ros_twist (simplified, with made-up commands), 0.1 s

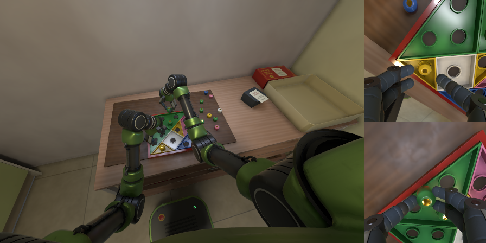R 678 -77 89, 0 -1 -100, -60 -80 1, 20, tips 0 -19 145, 12 18 147, -12 18 146. L 459 20 121, 0 0 -100, 52 -85 0, 32, tips 0 25 145, 12 -25 146, -12 -24 147. Base. Camera 106 -19 714, 58 -15 -80, -25 -97 0

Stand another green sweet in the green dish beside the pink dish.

right_twist: {linear: {x: -0.036, y: 0.099, z: -0.004}, angular: {x: 0.03, y: 0.00, z: 0.25}}
right_gripper: {position: 0.005}
right_thumb: {thumb_x: 0.000, thumb_y: 0.000, thumb_z: 0.000}
right_index: {index_x: 0.000, index_y: 0.000, index_z: 0.000}
right_middle: {middle_x: 0.000, middle_y: 0.000, middle_z: 0.000}
left_twist: {linear: {x: 0.000, y: 0.000, z: 0.000}, angular: {x: 0.00, y: 0.00, z: 0.00}}
left_gripper: {position: 0.032}
left_thumb: {thumb_x: 0.000, thumb_y: 0.000, thumb_z: 0.000}
left_index: {index_x: 0.000, index_y: 0.000, index_z: 0.000}
left_middle: {middle_x: 0.000, middle_y: 0.000, middle_z: 0.000}
cmd_vel: {linear: {x: 0.000, y: 0.000}, angular: {z: 0.00}}
